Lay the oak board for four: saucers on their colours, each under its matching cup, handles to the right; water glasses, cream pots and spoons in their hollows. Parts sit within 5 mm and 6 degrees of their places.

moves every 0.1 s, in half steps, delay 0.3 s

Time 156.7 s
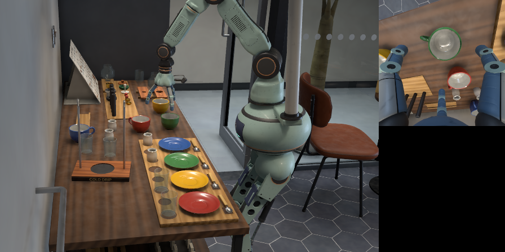C521 R477673768500600501446501416131t500426647i564536647m436537648e529543752

R488524597499536502500t500506500i496498500m504498500
R487526599499536502500t500501500
R486528598500534500500t500500501i491495500m507496500
R487526593502534501500t500501500i498499500m502499500
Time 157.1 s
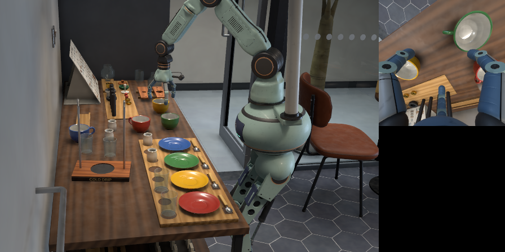C521 R474677789500600500426501433111t500435647i555532647m446531647e525551764

R488522582502530501500i498499500m502499500
R491518563500522500500t500510500i492495500m508495500
R494510535503512500500t500503500i502501500m498501500
R499502510503504500500
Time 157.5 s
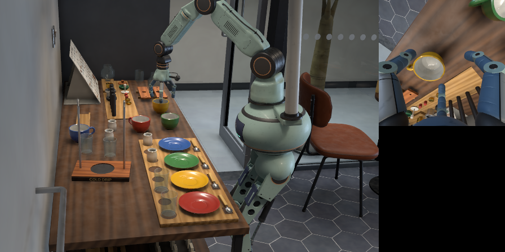C521 R471682810500600500411500455103t500437647i550529647m450529647e522561776

hold
hold
R497518497
R494534498499500502500
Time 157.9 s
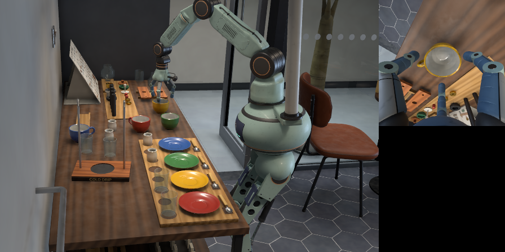C521 R470684817500600500408500462101t500441647i550529647m449529647e522563778

R497540497
R498536499t500505500i496497500m505498500
R500526500t500512500i490494500m510495500
R500512500m510494500
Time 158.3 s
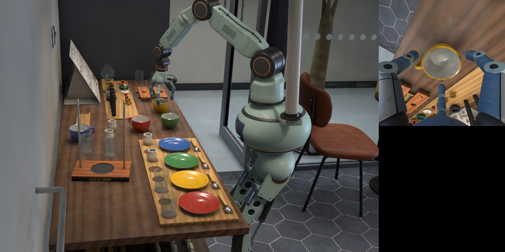C521 R470689816500600500408500462103t500441647i552530647m448530647e520567779

R500506500i490494500m510494500
Rt500494500i499500500m500499500
Rt500498500i494497499m506496499
R500500500t500506499i486492497m514492497
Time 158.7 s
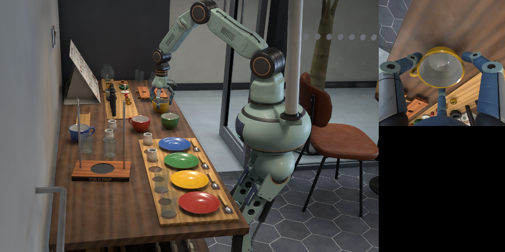C521 R470694816500600500408500462083t500451647i543525647m457525647e519569780

Rt500513498i481489496m519490496
hold
R500494500i483492497
R501468496
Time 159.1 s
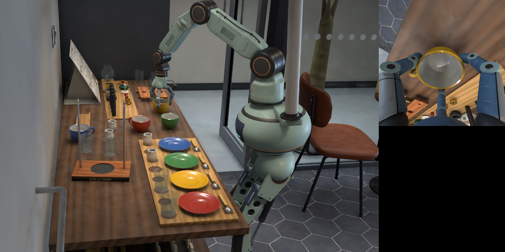C521 R470694816500600500408500462079t500450647i540522646m460522646e519569780

R502438488
R507420467500496500500
R512416442500492500500
R516434419501492498500
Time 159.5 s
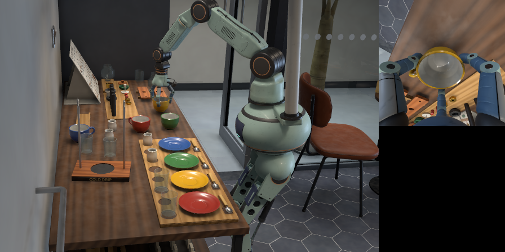C521 R470687815499600500408499462079t500450646i540522646m460522646e521565778

R520458402501490498500
R521480395498488499500
R522492393498490499500
R523500392498490499500
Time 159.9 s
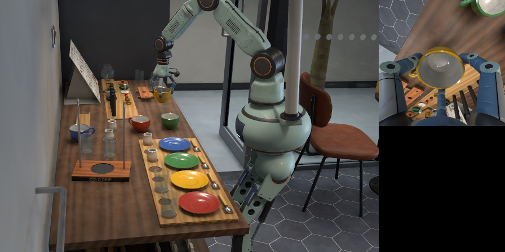C521 R473673798499600501410500456079t500450646i540522646m460522646e527550766

R523502392498488499500
R522502393500490500500
R521502392500490500500
R523504392498488499500
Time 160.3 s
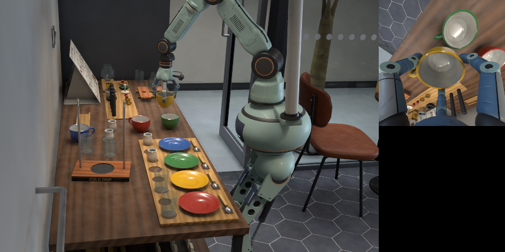C521 R478673774500600501414500448079t500450646i540522646m460522646e530543754

R522504393498488499500
R522502390497490500500
R523502392497490500500i482492497
R523504392500490500500
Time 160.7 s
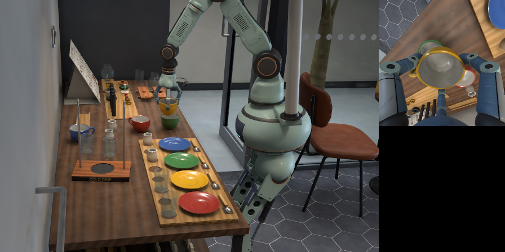C521 R483674750500600501419501441079t500450646i540522646m460522646e532540742

R522504393500488500500
R522502390498488499500
R522502390498490499500
R522504393498490499500
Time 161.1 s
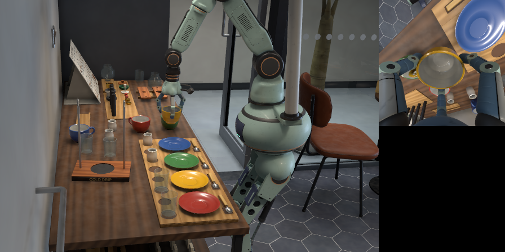C521 R488675726499600501424500435079t500450646i540522646m460522646e534538731

R523504392498490499500
R522502390497488500500
R522502390499488502500
R522504390500490500500
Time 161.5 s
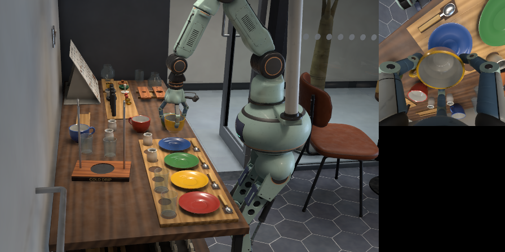C521 R493676702500600501429501429079t500450646i540522646m460522646e535539719

R522504390498490499500
R523504392498488499500
R521502392498488499500
R522502393498490499500
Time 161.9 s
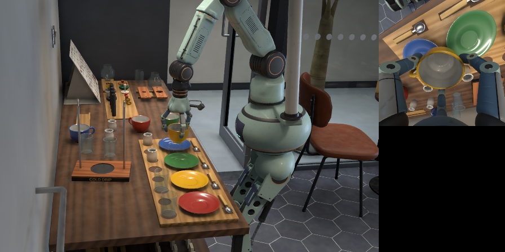C521 R498677678500600501435501424079t500450646i540522646m460522646e537542706

R522504393497490500500
R522504390499488502500
R521506392500490500500
R522512393498490499500
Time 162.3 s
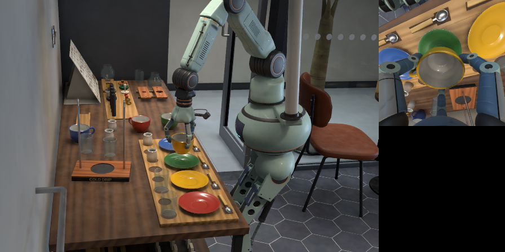C521 R503677653500600501442501418079t500450646i540522646m460522646e539547694

R522518396498490499500
R517526418500492500500
R511532444499494502500
R505522473497496500500
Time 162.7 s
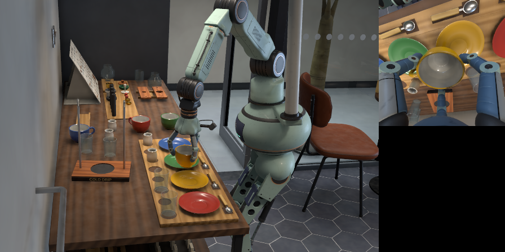C521 R508680630500600502449501414079t500450646i540522646m460522646e541556680

Rt500510499i482493496m518492497
hold
hold
R504510501
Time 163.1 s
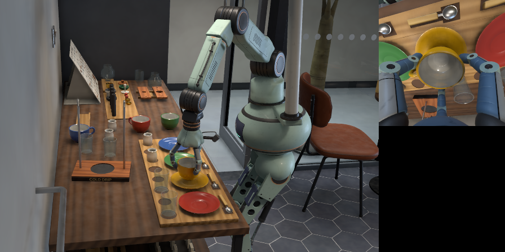C521 R510685622500600501451501413079t500450646i540523646m460522646e541562675

R507520501
R504520501497500500500
R502514501
R502508501
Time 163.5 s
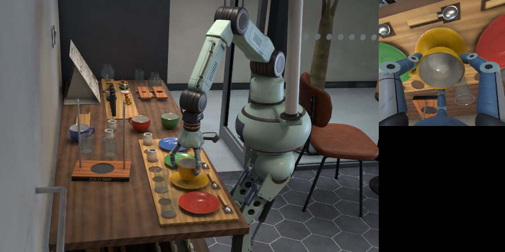C521 R511687622500600501451501413079t500450646i540523646m459522646e541562674

R500504500
R500502500
hold
hold
